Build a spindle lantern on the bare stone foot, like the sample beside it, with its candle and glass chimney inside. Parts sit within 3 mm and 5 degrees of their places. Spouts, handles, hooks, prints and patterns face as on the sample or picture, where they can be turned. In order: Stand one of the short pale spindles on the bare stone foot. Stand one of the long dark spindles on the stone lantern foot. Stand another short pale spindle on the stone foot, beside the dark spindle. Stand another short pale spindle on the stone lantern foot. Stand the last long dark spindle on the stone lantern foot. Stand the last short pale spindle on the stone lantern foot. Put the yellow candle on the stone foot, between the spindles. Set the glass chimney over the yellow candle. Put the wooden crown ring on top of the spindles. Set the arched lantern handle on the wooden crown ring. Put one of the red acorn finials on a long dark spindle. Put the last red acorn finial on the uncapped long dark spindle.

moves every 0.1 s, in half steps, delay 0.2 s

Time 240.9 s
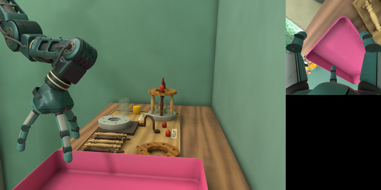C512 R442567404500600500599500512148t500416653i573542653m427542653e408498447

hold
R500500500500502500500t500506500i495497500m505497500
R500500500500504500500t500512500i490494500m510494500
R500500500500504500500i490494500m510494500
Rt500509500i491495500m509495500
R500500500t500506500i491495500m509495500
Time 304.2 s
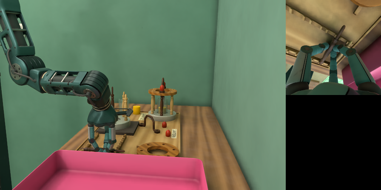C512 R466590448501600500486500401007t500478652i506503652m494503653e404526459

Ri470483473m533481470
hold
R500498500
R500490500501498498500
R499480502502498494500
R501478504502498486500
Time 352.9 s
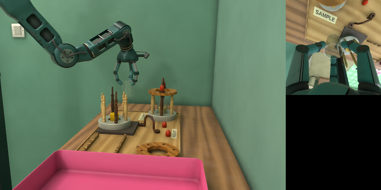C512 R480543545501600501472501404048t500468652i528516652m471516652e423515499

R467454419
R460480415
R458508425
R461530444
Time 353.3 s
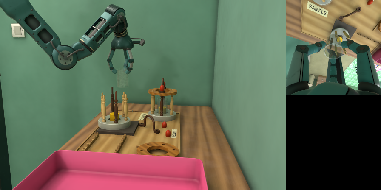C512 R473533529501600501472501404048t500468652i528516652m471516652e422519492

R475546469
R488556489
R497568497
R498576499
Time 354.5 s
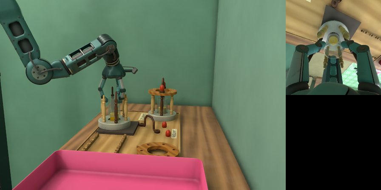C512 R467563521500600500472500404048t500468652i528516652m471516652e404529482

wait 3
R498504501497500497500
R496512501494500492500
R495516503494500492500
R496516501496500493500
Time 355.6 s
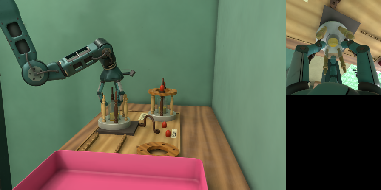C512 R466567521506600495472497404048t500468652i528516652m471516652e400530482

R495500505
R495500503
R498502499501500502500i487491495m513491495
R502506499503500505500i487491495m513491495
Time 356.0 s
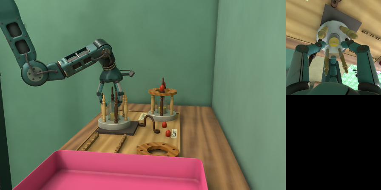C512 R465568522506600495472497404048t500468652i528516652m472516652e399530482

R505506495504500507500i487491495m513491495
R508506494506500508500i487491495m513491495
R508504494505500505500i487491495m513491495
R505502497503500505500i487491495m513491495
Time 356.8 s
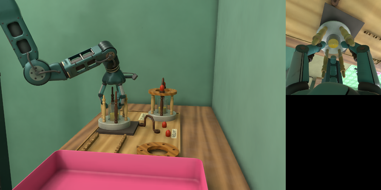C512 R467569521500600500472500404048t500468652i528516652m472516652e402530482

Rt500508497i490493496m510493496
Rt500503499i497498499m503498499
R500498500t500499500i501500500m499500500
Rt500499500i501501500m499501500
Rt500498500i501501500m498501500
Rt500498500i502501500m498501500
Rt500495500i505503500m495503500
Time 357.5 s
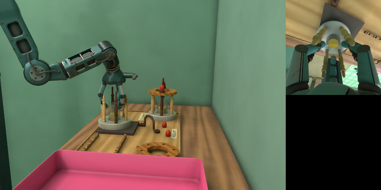C512 R467569521500600500472500404053t500465652i530517653m469518652e402530482

Rt500494500i505503500
hold
hold
R500492500
R500482500
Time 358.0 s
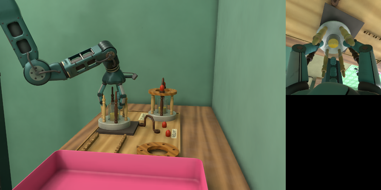C512 R467569521500600500472500404064t500459652i535520653m465520652e403530482

R500466500
R500454500
R500448500
R501448498t500498500i502501500m498501500
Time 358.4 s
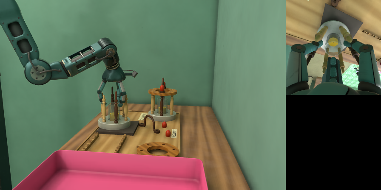C512 R467564521500600500472500404065t500459652i535520653m465520652e404529482

R503456495500504500500t500492500i507504500m493504500
R507468487500508500500t500487500i512507500m489507500
R515478475500514500500t500483500i515509500m485509500
R522488462500520500500t500482500i516509500m484509500
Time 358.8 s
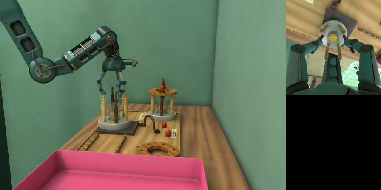C512 R467553520500600500470500405073t500455652i538522653m461522652e408527483

R529496452500524500500t500482500i516509500m484509500
R533502445500526500500t500484500i516509499m484509499
R536508441500526500500t500482500i517510500m484509500
R537512439500526500500t500486500i514508499m486508500
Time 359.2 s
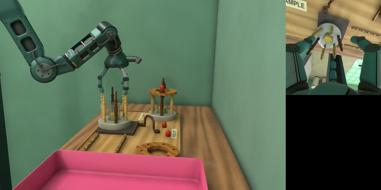C512 R473551511500600500456500410116t500433653i557533653m443533653e410527480

R537516439498526499500
R538518440498526499500t500496500m497502500
R538520440500526500500t500499500
R538520440500528500500
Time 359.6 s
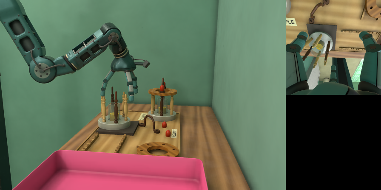C512 R480554497500600500439500421148t500416653i573542652m427542653e412526476

R538522440498528499500
R538522440499526498500
R537524439501526498500
R537526439500526500500
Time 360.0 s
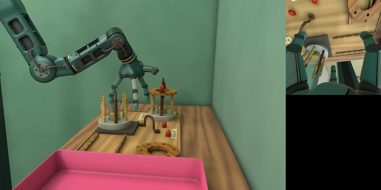C512 R489559484499600500423500436148t500416653i573542652m427542653e415525472

R536528441498526499500
R536528443499526498500
R536530443499526498500
R535530445500526500500
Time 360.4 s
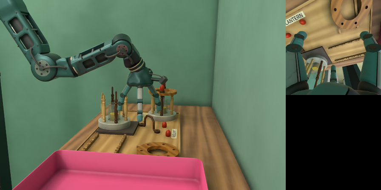C512 R497565471500600500412500452148t500416653i573542652m427542653e418523468

R535532447500526500500
R532534448499526498500
R529536452499526498500
R526536457500526500500
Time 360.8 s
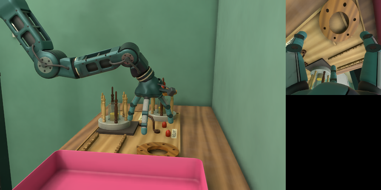C512 R504572458499600500404500471148t500416653i573542652m427542653e423520464

R519534466498524499500
R514530477499520498500
R510524486499514498500
R504516493500508500500
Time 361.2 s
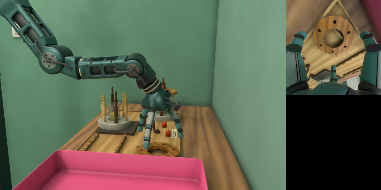C512 R509580450500600500401500489148t500416653i573542652m427542653e428516461

R502508499500504500500
hold
R500500500
hold
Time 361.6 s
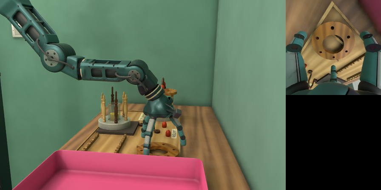C512 R510583448500600500400500495148t500416653i573542652m427542653e429515461

hold
hold
R499514502
R499530502
R499534502
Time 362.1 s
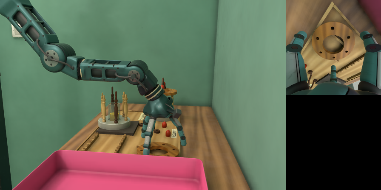C512 R510584448500600500400500495148t500416653i573542652m427542653e429515461

R500528500
R500518500
hold
hold
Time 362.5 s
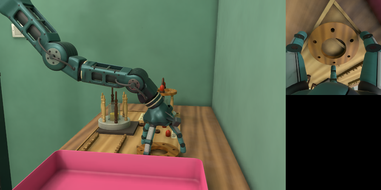C512 R510590448500600500400500495148t500416653i573542652m427542653e431514461

Rt500503500i497498500m503498500
Rt500505500i495497500m505497500
Rt500505500
Rt500504500i496498500m505497501
Rt500503500i496497500m506496501
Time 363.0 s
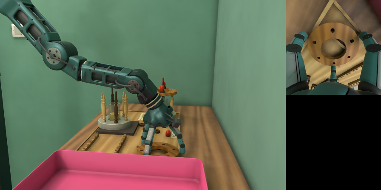C512 R510590449500600500400500495146t500419653i569540653m428542652e431514461

Ri495497500
Rt500498500i500500501m506497501
Ri501501500m506496501
hold
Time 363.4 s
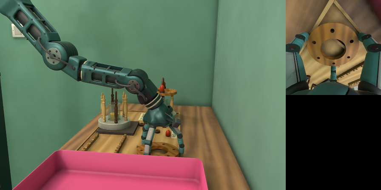C512 R510590449500600500400500495139t500422652i566538652m431540652e431514461

Rt500501500i499499500m503498501
Rt500514502i483490503m518490504
Rt500526503i467481502m534480503
Rt500534502i457475499m546473499
hold
Rm545474499
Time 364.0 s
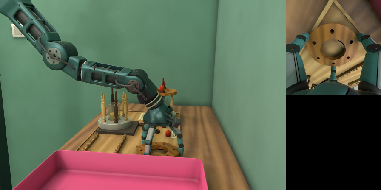C512 R510590449500600500400500495134t500424653i564537653m433538652e431514461

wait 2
R501486498498496499500
R498468501498494499500
R487448517500486500500
R476432537500478500500
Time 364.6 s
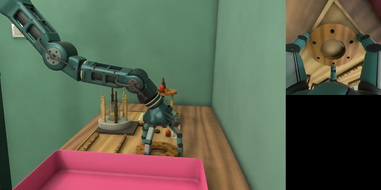C512 R510588449500600500400500494133t500424653i564537653m434538652e429515461

R468426552500476500500
R463430561502478501500
R459434568501478502500
R459438568501480502500
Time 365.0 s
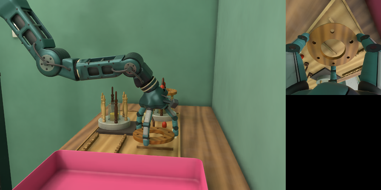C512 R505573457501600499402500479133t500424653i564537653m434538652e421521465

R457440569501482502500
R456442573501482502500
R453446577499482502500
R453450577500482500500
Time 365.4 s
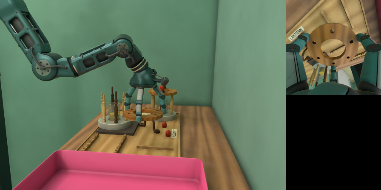C512 R496560472500600500407500464133t500424653i564537653m434538652e416524470

R453454579502484501500
R452456580501484502500
R452460580501484502500
R450464580501482502500
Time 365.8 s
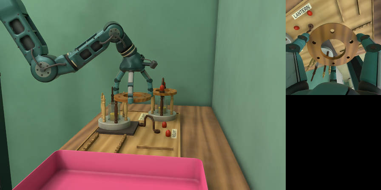C512 R486549489501600500412500452133t500424653i564537653m434538652e413526476

R448472581501482502500
R447482583499484502500
R451500578500484500500
R456514567502486501500
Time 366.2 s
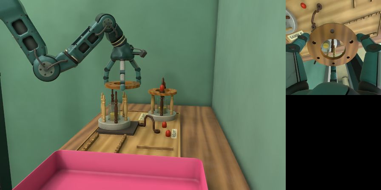C512 R475542507500600500419500441133t500424653i564537653m434538652e411526484

R467522545502490501500
R481522524502494501500
R493514511i458477499m544475499
Ri458477499m544475499
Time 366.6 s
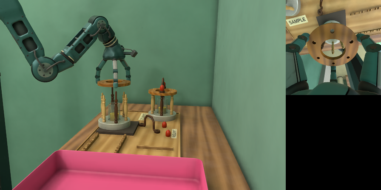C512 R466545520500600500425500434133t500424653i564537653m434538652e405528486

Rt500532502i458477499m544475499
Ri458477499m544475499
Ri458477499m544475499
Ri458477499m544475499
Ri458477499m544475499
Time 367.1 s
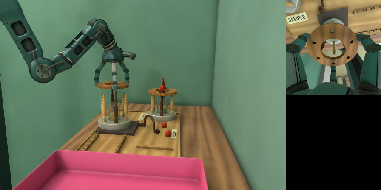C512 R466546521500600500425500434133t500424653i564537653m434538652e405528486

Ri458477499m544475499
R500500500i458477499m544475499
Ri457477499m544475499
Ri457477499m544476499
R503506497499498502500i457477499
R505510495i457477498
R505512497500498500500i457477498
R503514497i457477498m544476499
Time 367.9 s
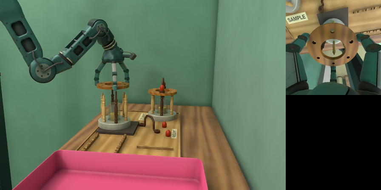C512 R466548521499600500426499433133t500424653i564537653m434538652e405528486

R501514498i457477498m544476499
R498512499i457477498m544476499
R498510499i457478498m544476499
Ri457478498m543476499
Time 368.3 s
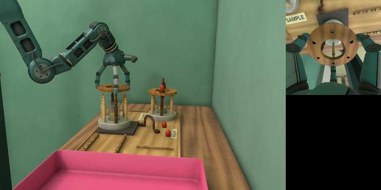C512 R467550520499600500426500432133t500424653i564537653m434538652e404529485

Ri457478499m544476499
Ri457478498m544476499
Ri457478498m544476499
R500506500i457478498m544476499
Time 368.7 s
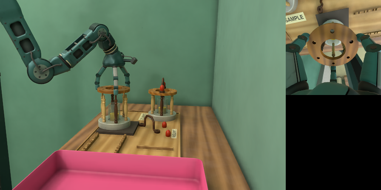C512 R467551520499600500426499432133t500424653i564537653m434538652e404529485

R500512500i457478498m543476499
R498516499i457478498m544476499
R499518498i457478498m544476499
R499522498i457478499m543476499
R499522498i457478499m543476499
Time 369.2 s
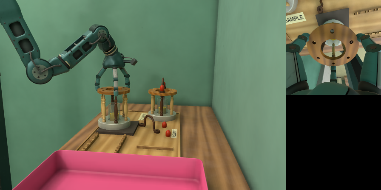C512 R467553520500600500426500432133t500424653i564537653m434538652e403529484

Ri457478499m543476499
R498514499i457478499m543476499
Ri457478499m543476499
Ri457478499m543476499
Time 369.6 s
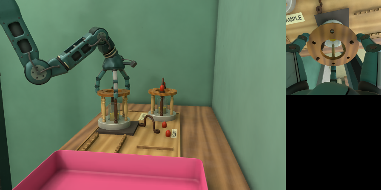C512 R467555520500600499426500432133t500424653i564537653m434538652e402529484

Ri457478499m543476499
R499516498i457478499m543476499
R499524498i457478499m543476499
R499528498i457478499m543476499
R499528498i457478499m543476499
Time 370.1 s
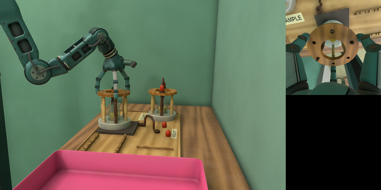C512 R467556520500600499426500433133t500424653i564537653m434538652e401530484

R499528498i457478498m543476499
R499528498i457478498m543476499
Rm544475499
hold
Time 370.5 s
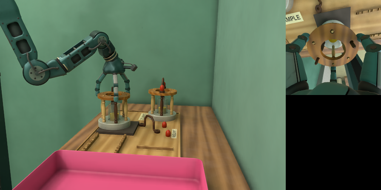C512 R467558520500600501426500432133t500424653i564537653m434538652e400530483

hold
R499514498
R499504498t500524502i468482501m533481502
R498502499t500508501i489494502m511494502
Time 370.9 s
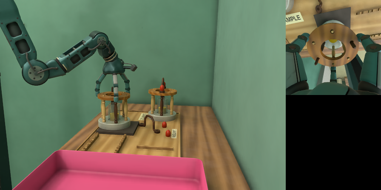C512 R467558520500600501426500432133t500424653i564537653m434538652e401530483

Rt500499500i501500500m499500500
Rt500499500i501501500m499501500
Rt500499500i501501500m499501500
Rt500499501i501501501m498501501
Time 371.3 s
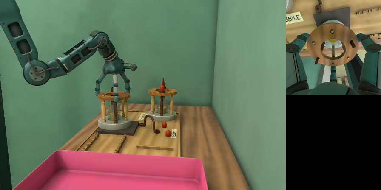C512 R467558520499600500426500433137t500422653i565538653m433539652e400530483

Rt500496501i505503501m496502501
Rt500494500i506503500m495503500
hold
Rt500498499i502501499
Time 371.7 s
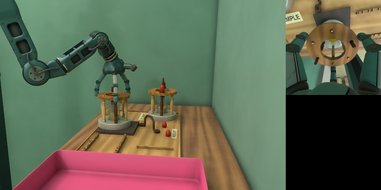C512 R466559520499600500426499433146t500418653i569540653m429541653e400530483

hold
Rt500501500
Ri501501500
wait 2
R500496500
R500492500
R500486500
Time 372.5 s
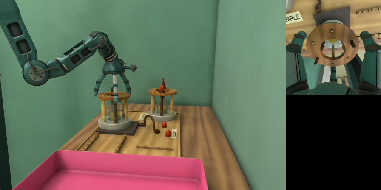C512 R466558520499600500426499432148t500416653i573542653m427542652e400530483

R500482500
R500480500
R501480498t500503500i497498500m503498500
R502482499500496500500t500509500i492496500m508496500
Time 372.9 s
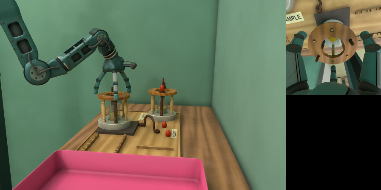C512 R466555520499600500426499432148t500416653i573542653m427542652e402530484

R504482501500494500500t500512500i490494500m511494500
R504484501500492500500t500510500i491495500m510494500
R506486500500490500500t500508500i491495500m510494500
R511484499501490498500t500505500i491495500m510494500
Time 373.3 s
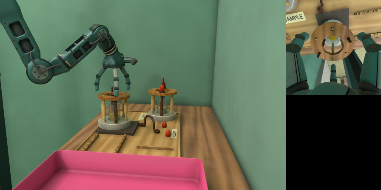C512 R467551520499600500428500430132t500426653i564537653m436537653e404529485

R513482499501488498500t500505500i491495500m510494500
R517484498501484498500t500506500i491495500m510494500
R521486497501484498500t500507500i491495500m510494500
R524490496501484498500t500508500i491495500m510494500
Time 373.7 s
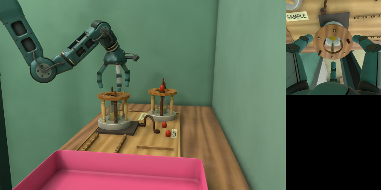C512 R469547520501600500435501424110t500433653i554531653m448530652e408527485

R528490495501484498500t500508500i491495500m510494500
R530494495501484498500t500508500i490494500m510494500
R532496496501484498500t500509500i490494500m510494500
R532500496501484498500t500509500i490494500m510494500
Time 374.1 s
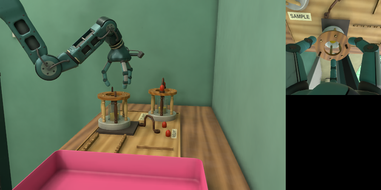C512 R475545519502600501445502416087t500443653i544525653m459524653e414525485

R534504496501484498500t500510500i489494500m511494500
R535506495501484498500t500512500i489494500m511494500
R535508495501484498500t500512500i489493500m510494500
R534512496501484498500t500513500i490494500m505497500
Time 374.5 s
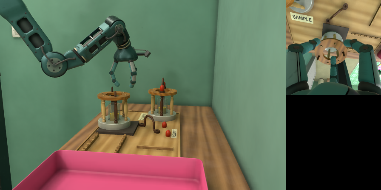C512 R484546518503600501457502410057t500456653i530518653m473516653e419521485

R534514496501484496500t500513500i494497500m504498500
R534516496501484496500t500513500i496498500
R532518496501484498500t500507497i490494495m510494496
R532520496501484498500t500502500i499499500m501499500
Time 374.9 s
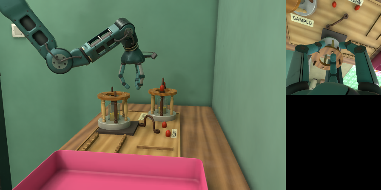C512 R490548517505600502468503405037t500470653i522513653m478512653e424518484

R530524495501484498500t500502500
R528526497501484498500i504502502
R523528498501484496500
R521528497501484496500
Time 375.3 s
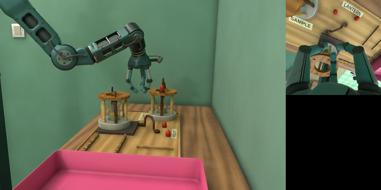C512 R497553516505600503480504402029t500475652i519511653m481511652e429515484

R521530499501484498500
R519534499501484498500
R515536500501484498500
R512534501501484498500
